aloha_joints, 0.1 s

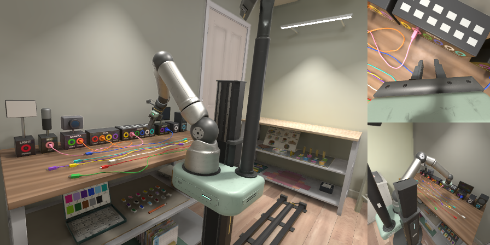R joints 77 38 -45 100 63 53 -96, -89 -572 98, 22 -36 -91, -84 -54 1, 28. Torso joints 467. Base. Camera 655 490 364, -70 -70 -17, -71 70 6
[1.352, 0.665, -0.780, 1.749, 1.098, 0.927, -1.674, 0.25, 0.467, 0.000, 0.000, 0.000]

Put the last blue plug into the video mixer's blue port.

[1.278, 0.626, -0.753, 1.791, 1.061, 0.926, -1.719, 0.25, 0.467, 0.000, 0.000, 0.000]
